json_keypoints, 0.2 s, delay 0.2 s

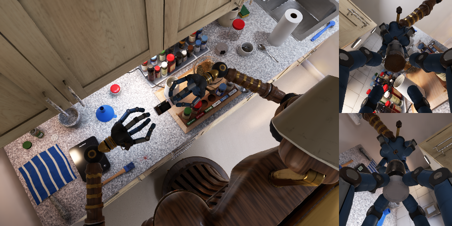R 479 -56 333, 0 100 0, 98 0 18, 36, tips 0 -27 177, 28 1 177, 0 29 178, -28 0 178. L 480 109 331, 0 -100 0, -100 0 -3, 67, tips 0 44 178, 43 0 179, 0 -43 179, -44 0 179. Base. Camera 173 246 1333, 25 -22 -94, -59 -80 3
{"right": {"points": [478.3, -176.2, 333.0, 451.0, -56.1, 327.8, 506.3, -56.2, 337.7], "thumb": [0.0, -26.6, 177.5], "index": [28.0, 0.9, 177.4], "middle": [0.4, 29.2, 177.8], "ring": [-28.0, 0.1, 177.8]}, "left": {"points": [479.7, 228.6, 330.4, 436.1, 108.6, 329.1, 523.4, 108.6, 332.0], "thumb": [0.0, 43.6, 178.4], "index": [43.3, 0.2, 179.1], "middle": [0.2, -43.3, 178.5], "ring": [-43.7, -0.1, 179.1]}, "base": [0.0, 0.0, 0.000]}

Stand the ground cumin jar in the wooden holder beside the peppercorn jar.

{"right": {"points": [478.4, -176.4, 332.9, 458.3, -56.3, 329.1, 499.3, -56.4, 336.5], "thumb": [2.0, 3.4, 158.4], "index": [-10.0, -1.1, 152.4], "middle": [-1.3, -15.8, 145.8], "ring": [10.0, 2.1, 153.8]}, "left": {"points": [479.7, 183.7, 331.1, 436.3, 63.6, 330.0, 523.6, 63.8, 332.9], "index": [43.2, 0.2, 178.4], "middle": [0.2, -43.4, 178.5], "ring": [-43.5, -0.1, 178.4]}, "base": [0.0, 0.1, 0.000]}
